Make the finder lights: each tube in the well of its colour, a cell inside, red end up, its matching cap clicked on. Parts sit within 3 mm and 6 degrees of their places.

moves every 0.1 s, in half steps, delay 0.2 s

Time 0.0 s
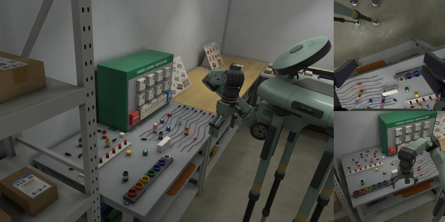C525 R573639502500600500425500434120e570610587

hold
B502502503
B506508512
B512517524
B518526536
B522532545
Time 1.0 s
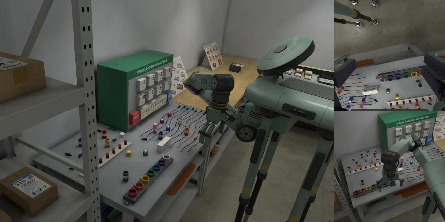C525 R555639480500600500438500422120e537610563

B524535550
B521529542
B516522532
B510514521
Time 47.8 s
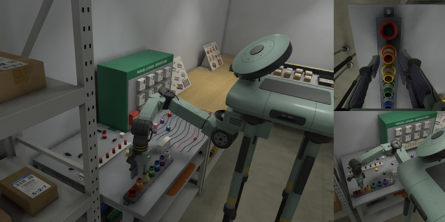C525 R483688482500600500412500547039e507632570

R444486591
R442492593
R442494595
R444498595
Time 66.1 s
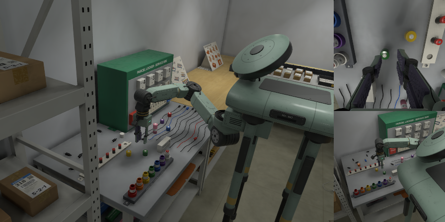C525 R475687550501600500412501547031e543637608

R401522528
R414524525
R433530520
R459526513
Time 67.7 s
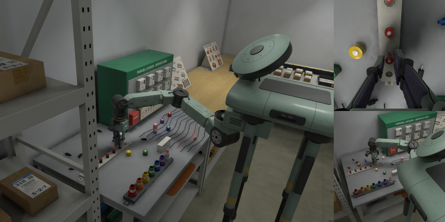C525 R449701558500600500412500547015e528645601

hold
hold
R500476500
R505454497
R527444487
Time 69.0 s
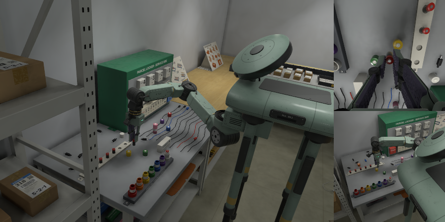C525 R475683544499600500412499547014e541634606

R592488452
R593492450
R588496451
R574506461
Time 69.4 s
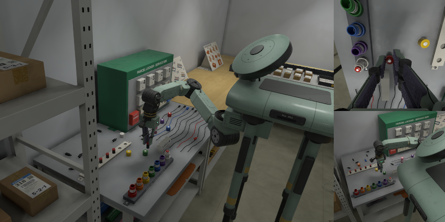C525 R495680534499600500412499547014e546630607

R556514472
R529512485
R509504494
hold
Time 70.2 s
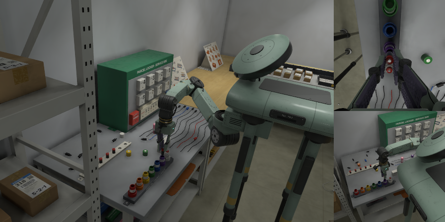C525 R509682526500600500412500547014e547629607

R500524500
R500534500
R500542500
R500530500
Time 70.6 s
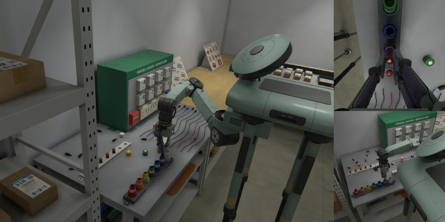C525 R509687526500600500412500547014e547631608

hold
hold
R500502500500500500512
hold
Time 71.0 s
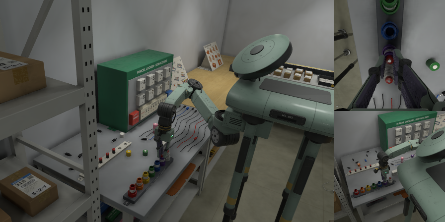C525 R509691526500600500412500547014e546632608

hold
hold
R500500500
R500488500
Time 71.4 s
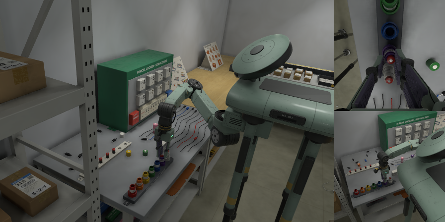C525 R509691526500600500412500547026e546632608

R494476501
R468470510
R438474519500500500505
R416486525
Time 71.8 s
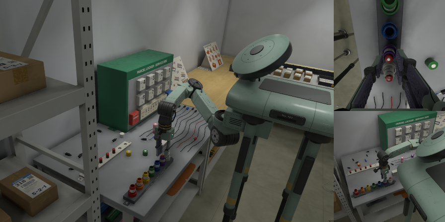C525 R508688526500600500412500547026e546631608

R405494529
R401500530
R398504532
R399508530
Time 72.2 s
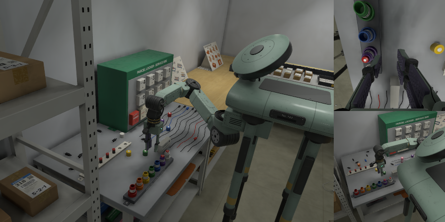C525 R490685532501600500412501547031e540632605

R399512530
R401514528500502502500
R401516530
R401518530
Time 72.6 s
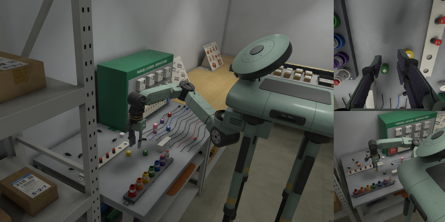C525 R466687539501600499412501547031e532635600

R403524529
R425528521
R444528516
R470518509
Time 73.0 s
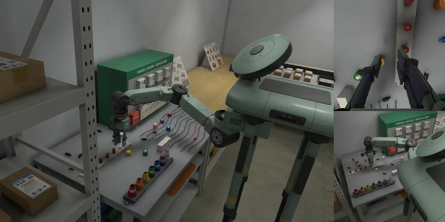C525 R449691545501600499412502548031e522639594

hold
hold
hold
R500514500
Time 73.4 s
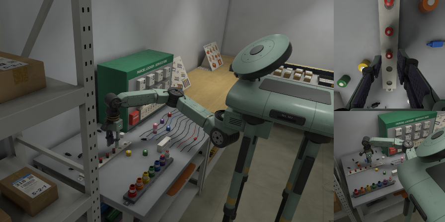C525 R443694546501600499412501548031e521641593

R500528500
R502530500
R500522500500500500480
R500514500
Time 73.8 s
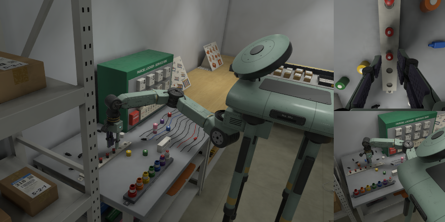C525 R443698546500600499412501548031e521643593

hold
hold
hold
hold
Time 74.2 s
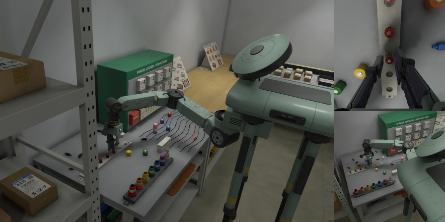C525 R443701546500600499412501548016e520644593

hold
R500500500500500500496
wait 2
R500478498
R505454497
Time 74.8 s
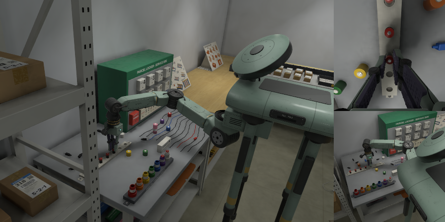C525 R443701546500600499412501548014e520644593

R527444487
R552446473
R572456462
R583464456
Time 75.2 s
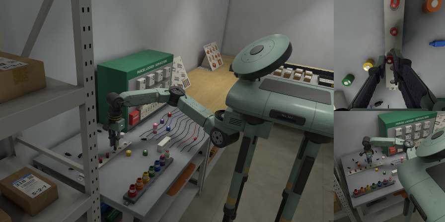C525 R449690543500600500412500548014e523638594

R588472455500498498500e529484520
R590476452
R593480450
R592482452
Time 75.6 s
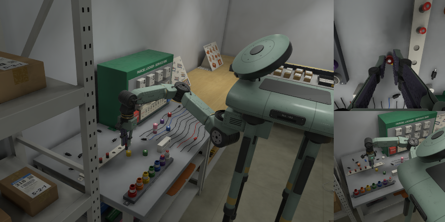C525 R467684534499600500412499547014e530633598

R592484452
R590486452
R590492452
R590496452
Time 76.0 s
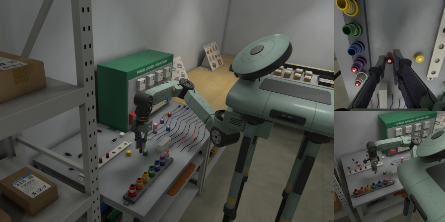C525 R486680523500600500412499547014e534629599

R574506461
R556514470
R529512485
R509504494
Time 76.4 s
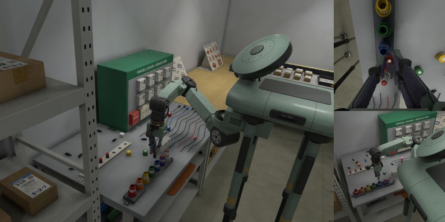C525 R502681515500600500412500547014e535625599

hold
hold
R498508502
R498516502
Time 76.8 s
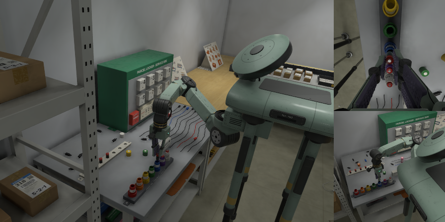C525 R503682514500600500412500547014e535625599

R498522500
R498526500
R500534500
R500540500
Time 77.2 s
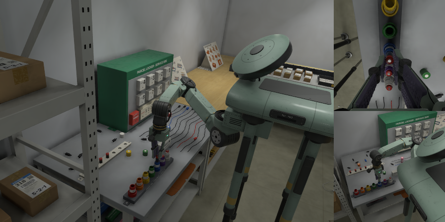C525 R503687514501600500412500547014e534627599

R500528500
hold
R500502500
hold
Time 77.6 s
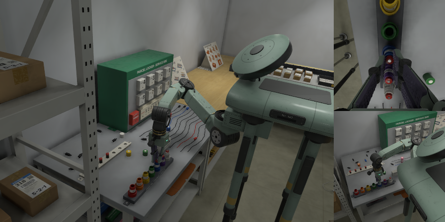C525 R503691514500600500412500547014e533629599

R500502500500500500512
hold
hold
hold
R500502500
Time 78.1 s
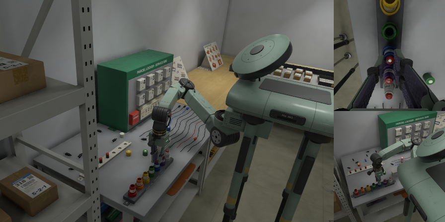C525 R503691514500600500412500547025e533629599

R500490500
R496476501
R468470510
R437474521500500500505
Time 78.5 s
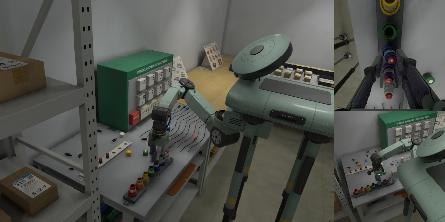C525 R503690514500600500412500547026e534628599

R416486525
R405494529
R401500530
R398504532
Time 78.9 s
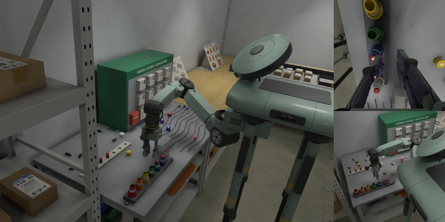C525 R489685519501600500412501547031e531629598

R401508530
R399512530
R399514530
R401516528
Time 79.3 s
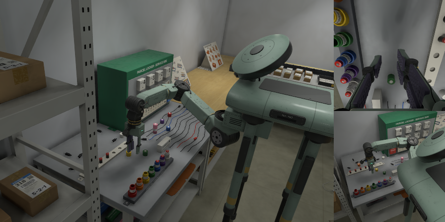C525 R468686525501600500412501547031e525633594

R403518529
R407522528
R422528524
R444530516
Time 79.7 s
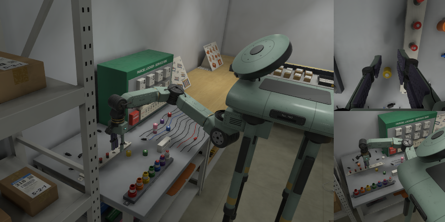C525 R447690532501600500412501547031e516637587

R470518507
hold
hold
R500500500
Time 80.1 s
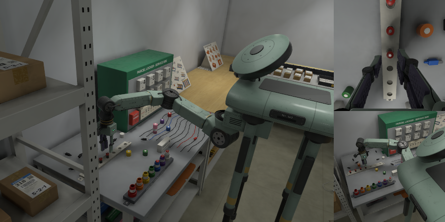C525 R437695535501600500412501547031e513640583

R500502500
R500514500
R502526498
R500528498
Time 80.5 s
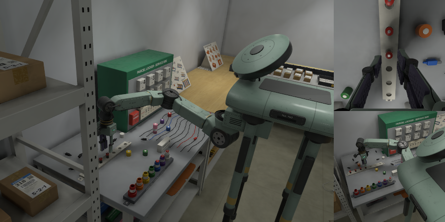C525 R437695535500600500412500547031e513640584

R500522500500500500480
R500514500
hold
R500502500
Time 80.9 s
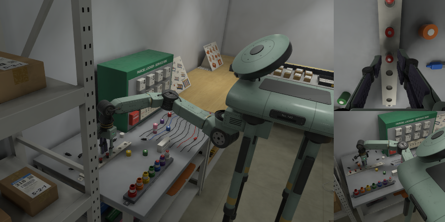C525 R437700535500600500412500547029e513643584

hold
hold
hold
R500500500500500500496
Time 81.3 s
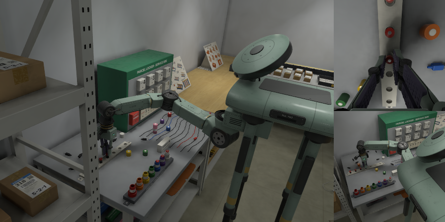C525 R437701535500600500412500547015e513643584

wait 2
R500476500
R505454497
R527444487
R552448473
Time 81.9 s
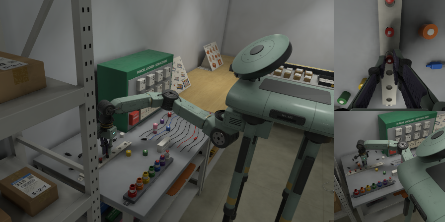C525 R438696535500600500412500547014e513640584

R572456462
R581466456
R588472453
R588476453e521484516
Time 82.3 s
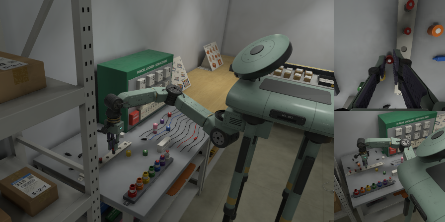C525 R451686527499600500412499547014e518634588

R590478454e520484514
R592482452e517482509
R592484452e515480505
R590488452e510480500
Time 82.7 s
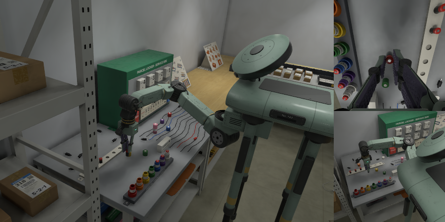C525 R473681516499600500412499547014e523629590

R590492452e507482497
R590496452e496500497
R574506461e485522495
R554514471e483524495
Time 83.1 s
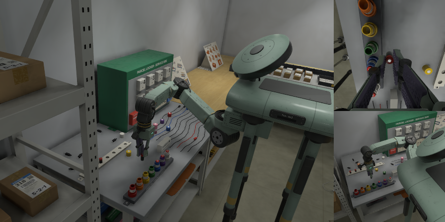C525 R492680506499600500412499547014e524626590

R527510485e491512496
R509504494
hold
hold
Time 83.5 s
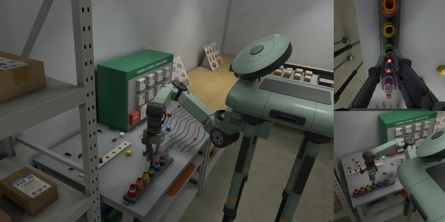C525 R497682503500600500412500547014e522629589

R500500500
hold
R500508500
R500516500
R500522500
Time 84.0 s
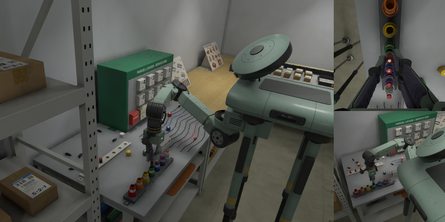C525 R497682503500600500412500547014e522629589

R500524500
R500534500
R500540500
R500528500
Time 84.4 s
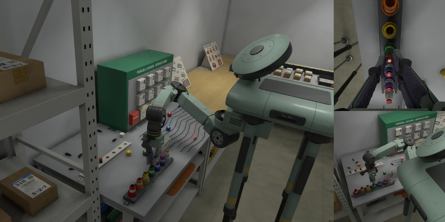C525 R497688503500600500412500547014e521632590

R500510500
hold
hold
R500502500500502500511
hold
